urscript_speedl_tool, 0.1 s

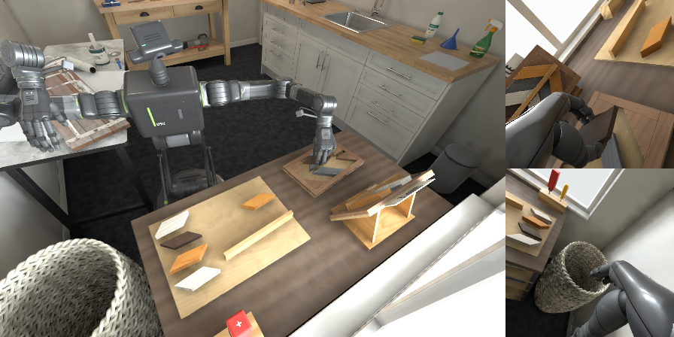R -578 479 572, 0 100 0, 26 0 -97, 96, tips 15 -12 123, 21 106 124, 4 106 125, -13 107 122, -28 104 102. L 289 704 719, 0 100 0, -7 0 100, 33, tips 15 -23 124, 24 -70 125, 6 -71 125, -10 -42 56, -22 -42 51. Base. Camera 794, 2 73 68, 100 -3 0

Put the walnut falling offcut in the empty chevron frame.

speedl(in_tool([0.001, 0.003, 0.000, 0.00, 0.00, 0.00]), a=5) # right
rq_move(0) # right
set_thumb([0.000, 0.000, 0.000]) # right
set_index([0.000, 0.000, 0.000]) # right
set_middle([0.000, 0.000, 0.000]) # right
set_ring([0.000, 0.000, 0.000]) # right
set_little([0.000, 0.000, 0.000]) # right
speedl(in_tool([-0.227, 0.079, 0.003, 0.05, -0.01, 0.29]), a=5) # left
rq_move(205) # left
set_thumb([0.000, 0.000, 0.000]) # left
set_index([0.000, 0.000, 0.000]) # left
set_middle([0.000, 0.000, 0.000]) # left
set_ring([0.000, 0.000, 0.000]) # left
set_little([0.000, 0.000, 0.000]) # left
set_base([0.000, 0.000, 0.00])
